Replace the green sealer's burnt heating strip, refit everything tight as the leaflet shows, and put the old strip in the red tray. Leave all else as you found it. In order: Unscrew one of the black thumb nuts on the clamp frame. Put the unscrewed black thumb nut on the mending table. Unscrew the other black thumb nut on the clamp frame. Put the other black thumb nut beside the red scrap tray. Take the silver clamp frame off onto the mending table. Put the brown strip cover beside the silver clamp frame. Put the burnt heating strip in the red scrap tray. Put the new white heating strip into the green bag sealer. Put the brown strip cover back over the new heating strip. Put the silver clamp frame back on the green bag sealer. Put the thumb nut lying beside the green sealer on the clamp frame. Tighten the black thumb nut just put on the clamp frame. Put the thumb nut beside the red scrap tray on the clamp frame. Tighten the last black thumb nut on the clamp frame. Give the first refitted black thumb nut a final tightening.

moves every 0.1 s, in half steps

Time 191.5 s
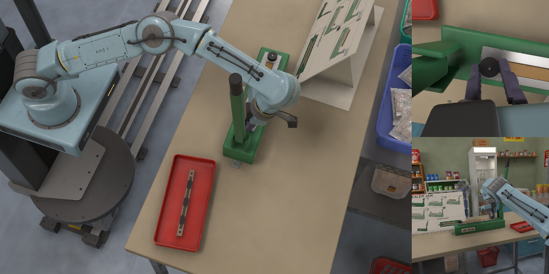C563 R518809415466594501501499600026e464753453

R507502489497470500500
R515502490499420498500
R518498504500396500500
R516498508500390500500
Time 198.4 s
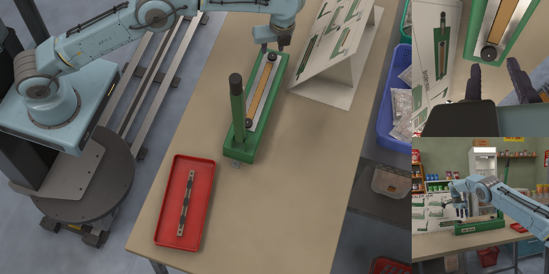C563 R543800474500600500401500484037e461751471

hold
hold
R501502502
R504518502
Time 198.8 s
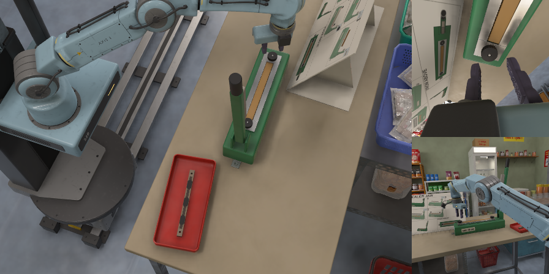C563 R543801474500600500401500484037e461750471

R504534502
R504542502
R500536500500502500493
R494522499
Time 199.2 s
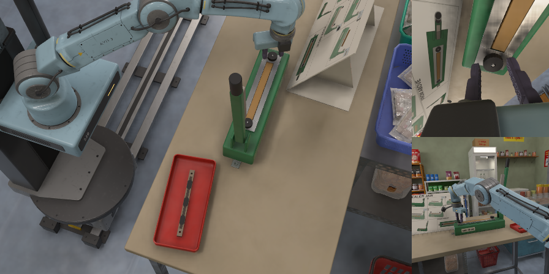C563 R544808475500600500401500485034e462752472

R490506500
hold
R499500498
hold
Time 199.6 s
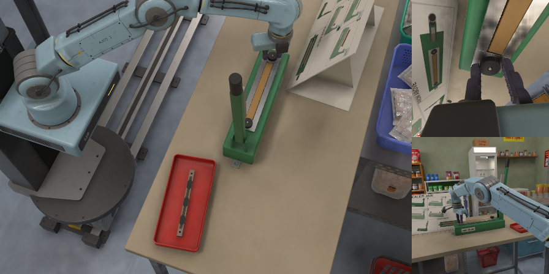C563 R542809475500600500401500485030e461751473

R499500498500500500490
hold
hold
hold
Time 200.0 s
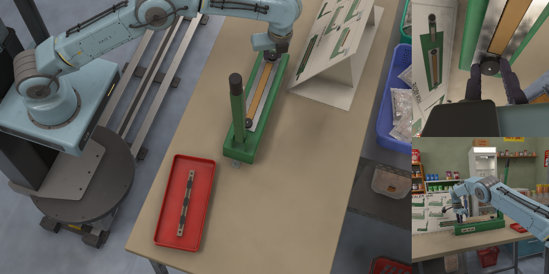C563 R542809474500600500401501485027e461750473

hold
hold
R500500500500500500490
hold
hold
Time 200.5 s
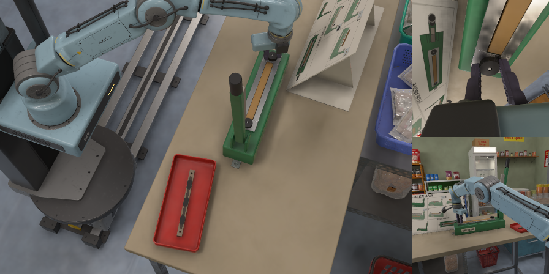C563 R542809474500600500401500485026e461750473

hold
hold
R501500494498534501500
R501500492500570503500
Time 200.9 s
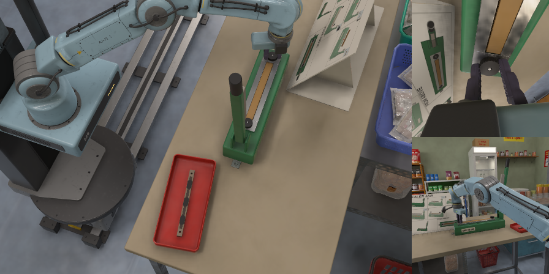C563 R542809474500600500400500503026e461751473

R498500491501582502500
R498500491500582500500
R495500491500584500500
R495500491500578500500
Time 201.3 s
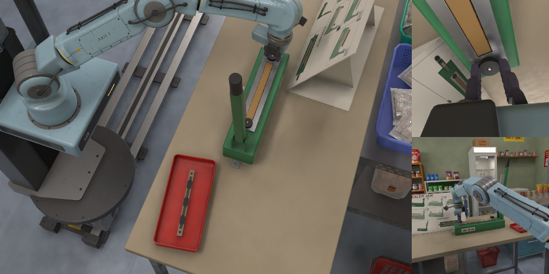C563 R542809472500600500416500554026e460751475

R496500495500552500500
R498500497500526500500
R499500498500514500500
R499500498500512500500
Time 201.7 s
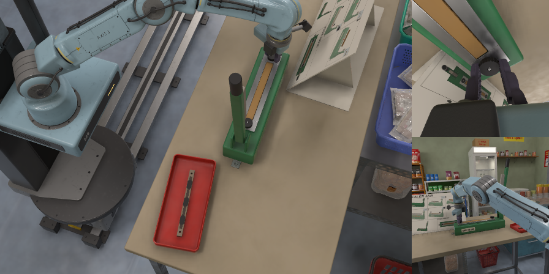C563 R541809471500600500433500574026e460751476

R499500498500510500500
R500500500500498500500
hold
hold
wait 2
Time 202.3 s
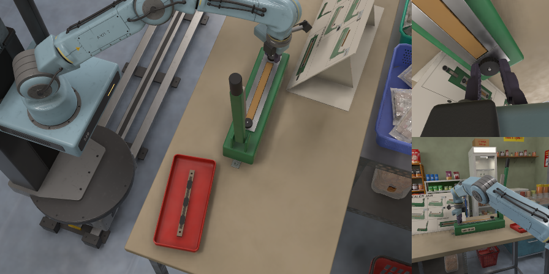C563 R541809471500600500434500575026e460750477

R500500500500498500510
R500500500500498500506
hold
R500500500500500500500
